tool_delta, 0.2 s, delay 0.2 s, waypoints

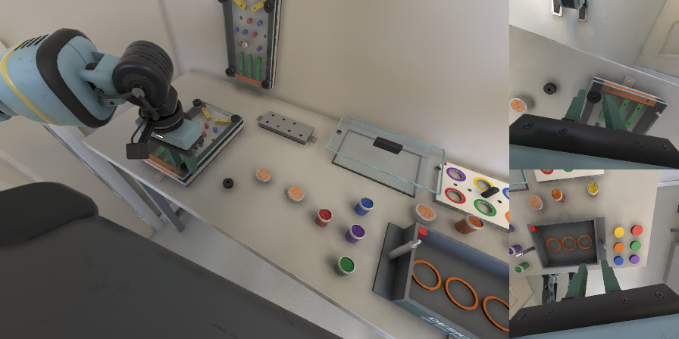R 428 247 -11, 0 100 0, 91 0 -40, 26. L -158 369 291, 0 100 0, -90 0 44, 33. Base. Camera 430, 0 80 60, 100 0 0

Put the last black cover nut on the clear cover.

R500500500500500500500 L487448471500500454499 B501500500
